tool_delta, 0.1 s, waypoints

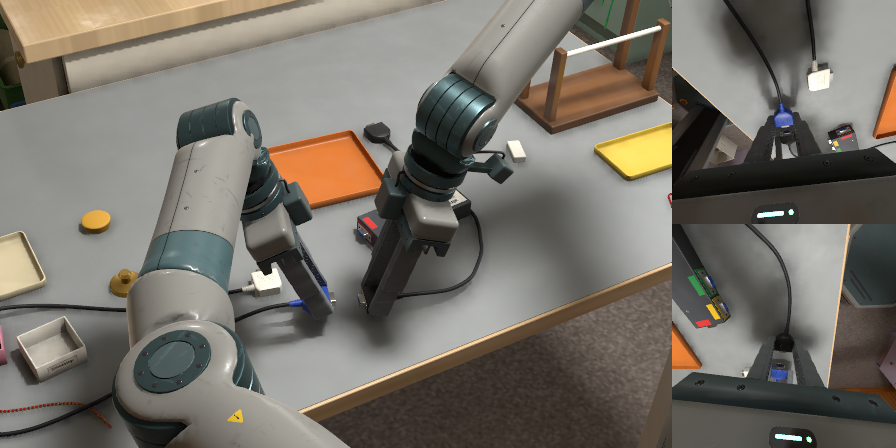R 54 828 843, -30 95 -6, 18 0 -98, 33. L -18 818 830, 38 92 7, -18 0 98, 33. Camera 860, 0 65 76, 100 0 0

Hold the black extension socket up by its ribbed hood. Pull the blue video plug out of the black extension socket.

R504500513501500501490 L507500519500499500467
